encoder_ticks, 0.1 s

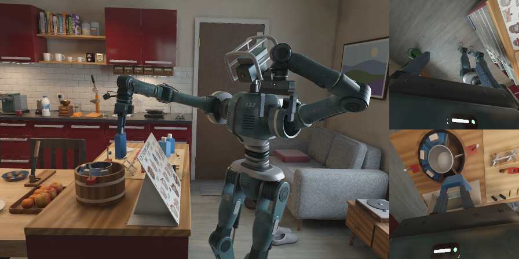R joints 104 24 -91 50 -90 99 65, 625 -244 305, 10 -8 -99, -64 -77 0, 29. L joints 155 67 -117 108 -56 115 -137, 323 339 424, 0 0 -100, 0 -100 0, 110. Torso joints 478. Base. Camera 1155 917 564, -62 -76 -20, -78 63 3
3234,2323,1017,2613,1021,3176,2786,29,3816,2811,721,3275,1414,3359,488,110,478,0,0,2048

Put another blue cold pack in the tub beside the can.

3219,2239,1012,2476,1008,3150,2705,15,3816,2812,722,3276,1415,3359,489,110,478,0,0,2048
